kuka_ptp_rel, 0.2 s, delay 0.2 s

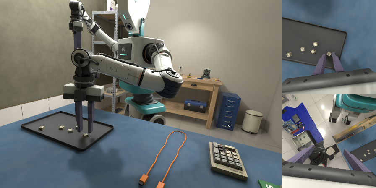R joints 134 40 -101 99 -54 102 -120, 395 -180 325, 0 0 -100, 0 100 0, 128. L joints 48 58 -42 102 71 -104 90, 448 355 39, 0 0 -100, -84 54 0, 28. Torso joints 374. Camera 536 881 316, -51 -83 -25, -86 51 8

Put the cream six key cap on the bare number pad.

L: PTP_REL {A1 -1.02, A2 0.00, A3 -0.26, A4 -0.02, A5 -0.60, A6 1.11, A7 -0.07}
